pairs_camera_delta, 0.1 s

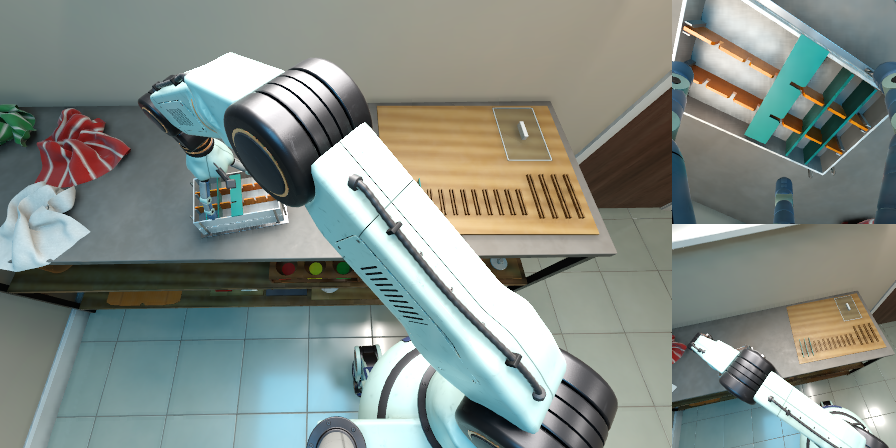R -261 -92 733, 4 41 91, -98 19 -4, 142, tips 0 -82 147, 71 40 147, -70 41 147. Base. Camera 739, 0 -43 -90

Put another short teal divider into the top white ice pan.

position x=+1 y=-1 z=-1 rotation rx=-0.2 ry=-0.9 rz=+0.4 grip=-18 thumb thumb_x=+0 thumb_y=+13 thumb_z=+0 index index_x=-11 index_y=-6 index_z=+0 middle middle_x=+10 middle_y=-6 middle_z=+0 | base forward=+0 left=+0 turn_left=+0.0
